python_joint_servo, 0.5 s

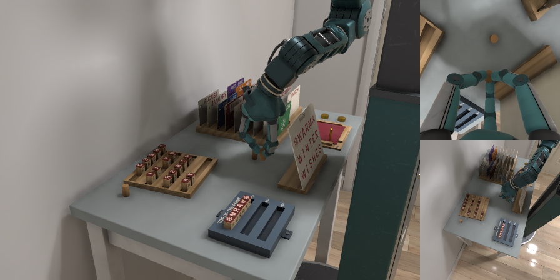R joints -86 -30 117 -36 -73 -116, 150 130 65, 0 -9 -100, -89 -45 4, 9, tips 0 -15 151, 10 6 151, -11 7 151. Torso joints 825. Base. Camera -238 854 472, 55 -72 -43, -80 -60 -1
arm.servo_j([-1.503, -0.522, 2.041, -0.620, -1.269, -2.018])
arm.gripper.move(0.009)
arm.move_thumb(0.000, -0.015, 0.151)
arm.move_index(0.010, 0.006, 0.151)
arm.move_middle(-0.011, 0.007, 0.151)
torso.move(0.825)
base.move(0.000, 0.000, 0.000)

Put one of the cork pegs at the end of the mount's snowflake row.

arm.servo_j([-1.669, -0.344, 1.988, -0.619, -1.360, -2.024])
arm.gripper.move(0.000)
arm.move_thumb(0.000, 0.002, 0.143)
arm.move_index(-0.008, -0.005, 0.139)
arm.move_middle(0.010, -0.006, 0.137)
